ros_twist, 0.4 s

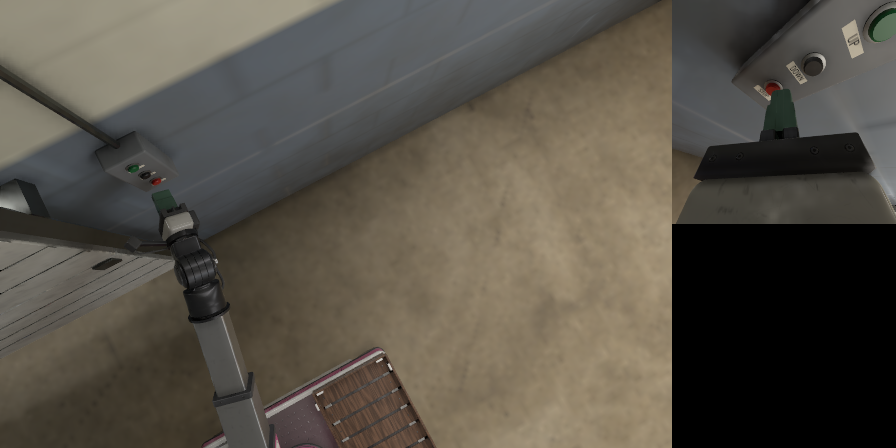R 127 946 1183, -1 99 -17, 47 16 87, 0. Camera 369 610 2248, 6 10 -99, 88 -47 1

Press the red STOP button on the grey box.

twist: {linear: {x: 0.001, y: 0.071, z: -0.056}, angular: {x: 0.00, y: 0.00, z: 0.00}}
gripper: {position: 0.000}
